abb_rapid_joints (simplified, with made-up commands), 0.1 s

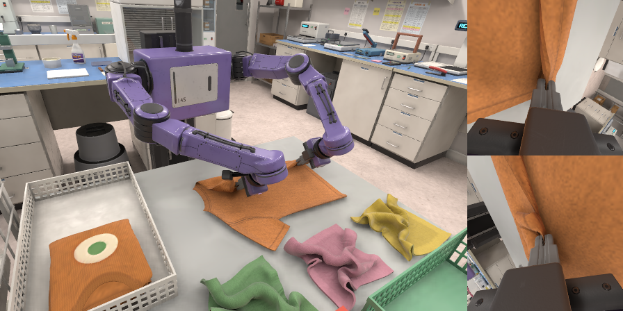R joints 82 9 87 47 -8 -138 16, 498 -47 811, -65 14 -75, 73 -16 -67, 2. L joints 103 18 42 59 3 -129 -31, 499 235 808, -65 14 -75, -73 16 66, 3. Torso joints 646. Base. Camera 1013 -487 1319, -68 53 -51, 59 81 5
T_ROB_R: MoveAbsJ [81.7,8.6,87.3,47.1,-8.2,-137.7,16.1], v10, fine, tool0;
T_ROB_R: g_MoveTo 2.4;
T_ROB_L: MoveAbsJ [103.2,18.1,42.2,58.9,2.7,-129.0,-31.2], v10, fine, tool0;
T_ROB_L: g_MoveTo 3.2;
Set_torso [646.4];
Set_base [0.0,0.0,0.0];

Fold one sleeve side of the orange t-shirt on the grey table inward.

T_ROB_R: MoveAbsJ [81.4,7.9,87.1,45.8,-7.9,-138.2,15.7], v60, fine, tool0;
T_ROB_R: g_MoveTo 0.0;
T_ROB_L: MoveAbsJ [102.6,17.5,41.9,57.7,3.6,-129.9,-31.0], v50, fine, tool0;
T_ROB_L: g_MoveTo 0.0;
